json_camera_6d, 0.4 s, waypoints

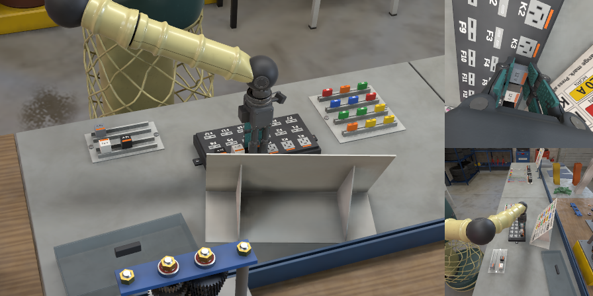R 88 -10 1940, -2 75 66, 31 63 -71, 27. Base. Camera 1336, 2 -75 -66
{"arm": {"position": [0.088, -0.010, 1.940], "rotation": [0.949, -0.190, 0.251, 0.314, 0.629, -0.712], "gripper": 0.027}, "base": [0.000, 0.000, 0.000]}

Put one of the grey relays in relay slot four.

{"arm": {"position": [0.088, -0.011, 1.939], "rotation": [0.947, -0.191, 0.257, 0.319, 0.631, -0.707], "gripper": 0.045}, "base": [0.000, 0.000, 0.000]}
